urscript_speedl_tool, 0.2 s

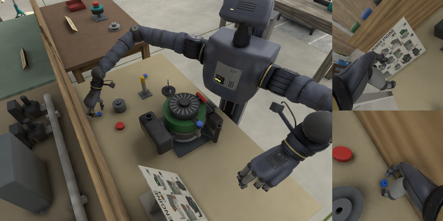R -422 847 723, 0 100 0, -48 0 -88, 42, tips 15 18 124, 23 75 125, 7 76 125, -10 40 66, -21 39 60. L 226 566 223, 0 100 0, 91 0 42, 58, tips 15 -10 125, 24 -83 126, 6 -83 125, -10 -40 66, -22 -39 60. Base. Camera 1639, -3 76 65, 100 4 0

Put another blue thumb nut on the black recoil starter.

speedl(in_tool([0.000, 0.001, 0.050, 0.00, 0.00, 0.00]), a=5) # right
rq_move(142) # right
set_thumb([0.000, 0.000, 0.000]) # right
set_index([0.000, 0.000, 0.000]) # right
set_middle([0.000, 0.000, 0.000]) # right
set_ring([0.000, 0.000, 0.000]) # right
set_little([0.000, 0.000, 0.000]) # right
speedl(in_tool([0.000, 0.000, 0.000, 0.00, 0.00, 0.00]), a=5) # left
rq_move(102) # left
set_thumb([0.000, 0.000, 0.000]) # left
set_index([0.000, 0.000, 0.000]) # left
set_middle([0.000, 0.000, 0.000]) # left
set_ring([0.000, 0.000, 0.000]) # left
set_little([0.000, 0.000, 0.000]) # left
set_base([0.000, 0.000, 0.00])
